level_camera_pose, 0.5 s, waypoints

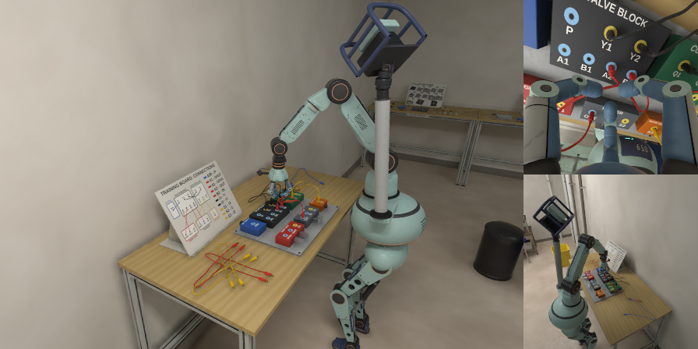R 75 714 1417, 0 100 0, 65 0 76, 23, tips 0 -20 132, 17 10 133, -17 9 133. Base. Camera 1661, 0 39 92, 100 0 0
R519679604500600500565500576023t500500500i500500500m500500500 B500500500

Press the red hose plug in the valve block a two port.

R518685605500600500584500555023
